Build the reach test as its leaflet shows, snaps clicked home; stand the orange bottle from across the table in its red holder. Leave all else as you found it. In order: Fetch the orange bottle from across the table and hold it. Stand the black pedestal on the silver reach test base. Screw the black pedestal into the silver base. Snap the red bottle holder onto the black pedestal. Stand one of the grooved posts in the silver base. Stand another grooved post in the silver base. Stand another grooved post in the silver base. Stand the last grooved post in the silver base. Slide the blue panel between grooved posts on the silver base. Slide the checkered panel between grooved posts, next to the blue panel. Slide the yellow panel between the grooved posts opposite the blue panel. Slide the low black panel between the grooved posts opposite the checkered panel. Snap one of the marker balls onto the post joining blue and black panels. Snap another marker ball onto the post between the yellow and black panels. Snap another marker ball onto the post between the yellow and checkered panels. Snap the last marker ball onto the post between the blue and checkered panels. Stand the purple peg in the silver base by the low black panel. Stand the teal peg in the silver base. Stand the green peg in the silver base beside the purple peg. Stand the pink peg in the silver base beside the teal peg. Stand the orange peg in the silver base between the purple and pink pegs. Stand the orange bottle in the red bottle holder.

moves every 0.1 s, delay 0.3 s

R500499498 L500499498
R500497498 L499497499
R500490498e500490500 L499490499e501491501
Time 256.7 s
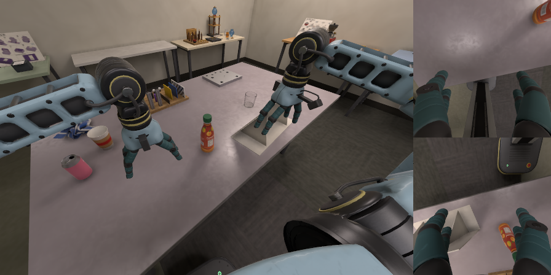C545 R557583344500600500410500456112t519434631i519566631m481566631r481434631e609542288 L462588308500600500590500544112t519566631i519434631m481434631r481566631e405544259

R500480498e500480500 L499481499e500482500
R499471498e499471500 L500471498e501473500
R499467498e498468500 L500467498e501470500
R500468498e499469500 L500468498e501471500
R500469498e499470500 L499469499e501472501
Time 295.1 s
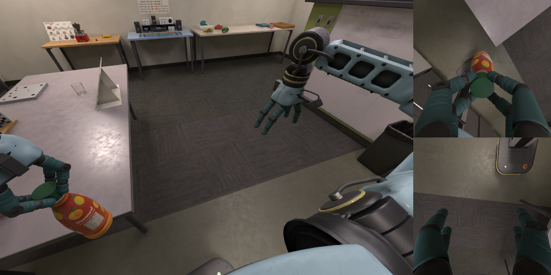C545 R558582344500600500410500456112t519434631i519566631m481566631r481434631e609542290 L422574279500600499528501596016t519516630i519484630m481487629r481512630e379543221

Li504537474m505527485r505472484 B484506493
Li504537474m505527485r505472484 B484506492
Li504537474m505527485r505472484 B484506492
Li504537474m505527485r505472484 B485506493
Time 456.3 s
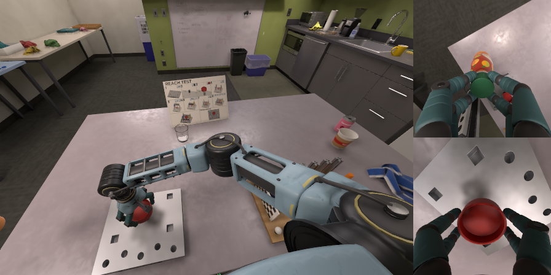C545 R437651297500600500455500411071t519457631i519544631m481545631r481455631e513581308 L347575274500600500528500596016t519516630i519484630m481487630r481512630e378545209

R502476499t500499500i500502500r500499500 Li505536476m506528483r506471482
R502472499 Li505536476m506528483r506471482
R502472499i500499500 Li505536476m506528483r506471482
R502477499 Li505536476m506528483r506471482
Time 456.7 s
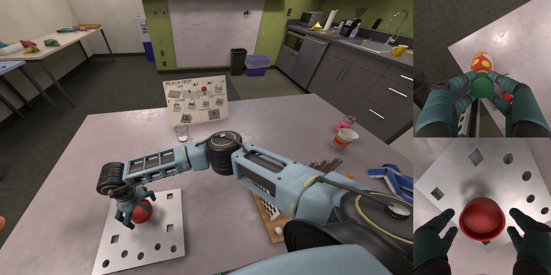C545 R438647297499600500454500411092t518446631i519554631m481554631r481446631e513579309 L347574274500600500528500596016t519516630i519484630m481487630r481512630e378545208

Li505536476m506528483r506471482
Li505536476m506528484r506471482
Li505536476m506528484r506471482
Li505536476m506528483r506471482
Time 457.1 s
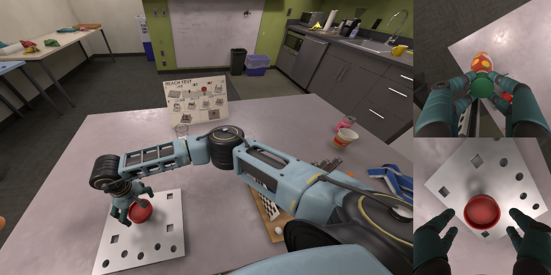C545 R438640297499600500454499411091t519446631i519553631m481553631r481446631e514577310 L347575274500600500528500596016t519516630i519484630m481487630r481512630e378545208

Li505536476m506528483r506471482
Li505536476m506528483r506471482
Li505536476m506528483r506471482 B504501505
Li505536476m506528483r506471482 B514504518
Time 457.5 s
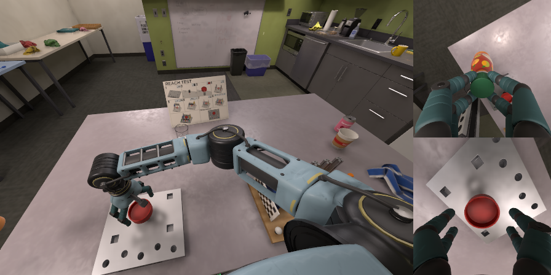C545 R438639297500600500454500411091t519446631i519553631m481553631r481446631e514576311 L347575274500600500528500596016t519516630i519484630m481487630r481512630e378545208

Li505536476m506528484r506471483 B523508531
R498501501 Li505536476m506528484r506471483 B525509533
Li505536476m506528484r506471483 B518506523
Li505536476m506528483r506471482
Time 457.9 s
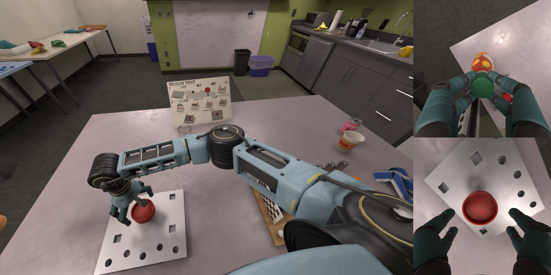C545 R437639297499600500455500411091t519446631i519553631m481553631r481446631e514576310 L346574274500600501528500596016t519516630i519484630m481487630r481512630e377545210

R507496496501500501500 Li505536476m506528483r506471482
Li505536476m506528483r506471482
Li505536476m506528484r506471483
Li505536476m506528484r506471483
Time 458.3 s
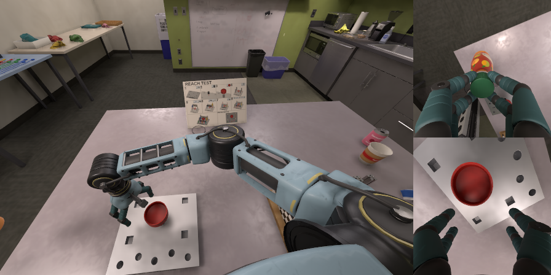C545 R439639296500600500454500411091t519446631i519553631m481553631r481446631e515576310 L348575273500600500528500596016t519516630i519484630m481487630r481512630e379545207

Li505536476m506528484r506471483
Li505536476m506528483r506471482
Li505536476m506528483r506471482
Li505536476m506528483r506471482
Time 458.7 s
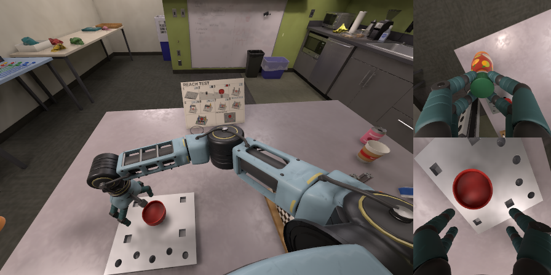C545 R437639297500600500454500411091t519446631i519553631m481553631r481446631e513576310 L346575274500600500528500596016t519516630i519484630m481487630r481512630e378545209

Li505536476m506528484r506471483
Li505536476m506528484r506471483
Li505536476m506528484r506471483
Li505536476m506528483r506471482
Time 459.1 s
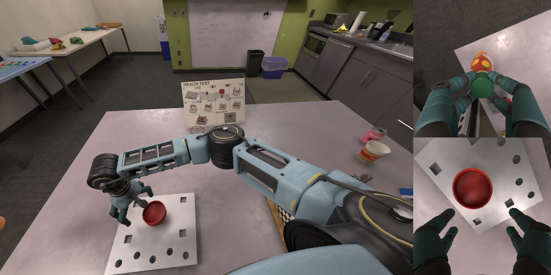C545 R437639297499600500454500411091t519446631i519553631m481553631r481446631e513576311 L347574274500600500528500596016t519516630i519484630m481487630r481512630e378545209

Li505536476m506528483r506471482
Li505536476m506528484r506471483
Li505536476m506528484r506471483
Li505536476m506528483r506471482
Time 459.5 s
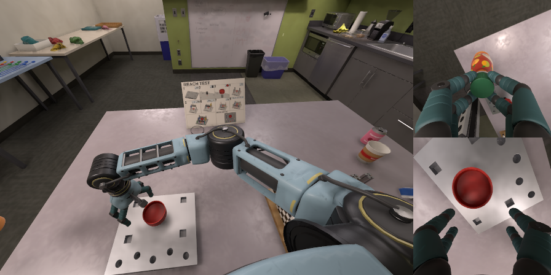C545 R438639297500600500454500411091t519446631i519553631m481553631r481446631e513576310 L347575274500600500528500596016t519516630i519484630m481487630r481512630e378545208

R504495501t500513500i500488500m500489500r500512500 Li505536476m506528483r506471482
R508488503 Li505536476m506528484r506471483
R517481507500499500500t500512500i500488500m500489500r500512500 Li505536476m506528484r506471483
R528478513500497500500t500512500i500488500m500489500r500512500 Li505536476m506528483r506471482
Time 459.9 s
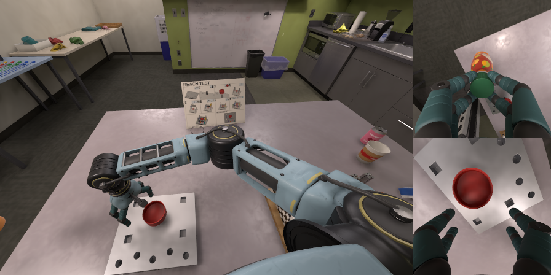C545 R438639297500600500454500411085t519450631i519551631m481551631r481449631e513576311 L347575274500600500528500596016t519516630i519484630m481487630r481512630e378545208

R541478520500496500500t500512500i500488500m500489500r500512500 Li505536476m506528483r506471482
R553480526500495500500t500512500i500488500m500489500r500512500 Li505536476m506528484r506471483
R562483529500494499500t500505500i500495500m500489500r500506500 Li505536476m506528484r506471483
R568486529500494499500t500504500i500495500m500495500r500505500 Li505536476m506528483r506471482
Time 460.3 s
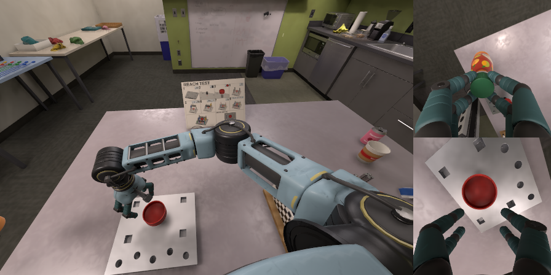C545 R443634299499600500456500410057t519465631i519538631m481539632r481462631e517574314 L347575274500600500528500596016t519516630i519484630m481487630r481512630e378545209

R570489529500493499500t500501500i500498500r500501500 Li505536476m506528483r506471482
R571492528500493499500t500507499i500489498m500491498r500511498 Li505536476m506528484r506471483
R572493526500493499500t500501500i500498500m500498500r500502500 Li505536476m506528484r506471483
R573494525500493499500t500499500i500499500m500499500r500501500 Li505536476m506528483r506471482
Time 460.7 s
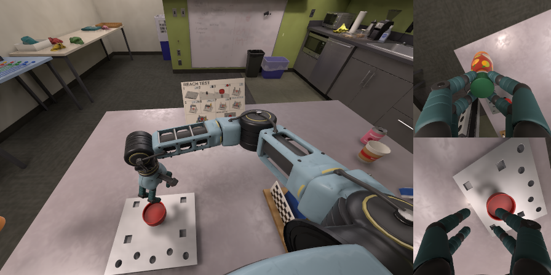C545 R463629309499600500462500407039t519473631i519529631m481529632r481471631e539571322 L347575274500600500528500596016t519516630i519484630m481487630r481512630e378545208

R574495523500494499500 Li505536476m506528483r506471482
R575495522499494499500 Li505536476m506528484r506471483
R575495520499494499500 Li505536476m506528484r506471483
R576495518500493499500 Li505536476m506528483r506471482
